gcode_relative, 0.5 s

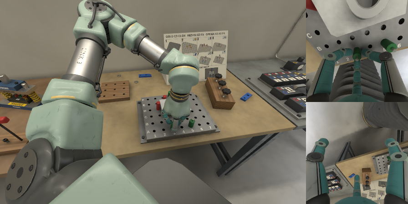R 418 -174 284, 0 0 -100, 0 100 0, 142, tips 0 -82 147, 71 41 147, -71 41 147. L 371 191 60, 0 1 -100, 88 -47 0, 26, tips 0 21 146, 18 -10 146, -18 -10 146. Base. Head 41 43. Camera 88 55 469, 55 48 -68, 66 -75 0

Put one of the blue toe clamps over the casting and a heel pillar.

T2 G91 G1 X0.1 Y0.0 Z70.2 A-0.4 B0.3 C0.0 S28.0
T2 M100 (middle) -1.1 -0.6 0.6
